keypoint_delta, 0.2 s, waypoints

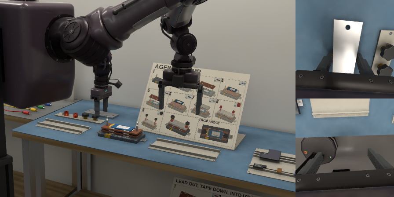R 115 346 1155, 0 100 0, 94 0 -34, 110. L -196 535 1669, 0 100 0, -44 0 -90, 56. Base. Camera 549, 1 27 96, 100 -4 0

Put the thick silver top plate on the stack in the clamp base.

R501500500498500500498500499 L507468482506501508497501491 B500500500
